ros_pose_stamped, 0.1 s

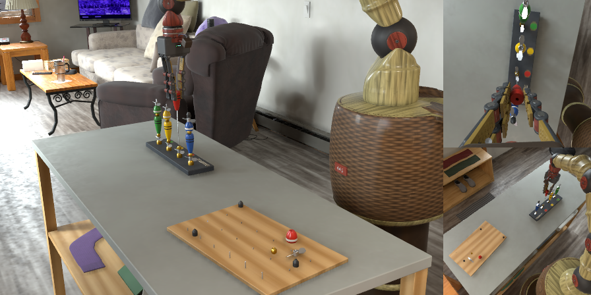R 595 -340 234, 0 0 -100, -97 -24 0, 22. Base. Camera 1149 1339 628, -37 -88 -31, -92 39 -3
pose: {position: {x: 0.5946, y: -0.3402, z: 0.2342}, orientation: {x: -0.788, y: 0.616, z: 0.001, w: 0.001}}
gripper: {position: 0.0223}
base: {forward: 0.0000, left: 0.0000, turn_left: 0.000}

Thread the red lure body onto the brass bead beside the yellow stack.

pose: {position: {x: 0.5952, y: -0.3396, z: 0.2301}, orientation: {x: -0.788, y: 0.616, z: 0.001, w: 0.001}}
gripper: {position: 0.0000}
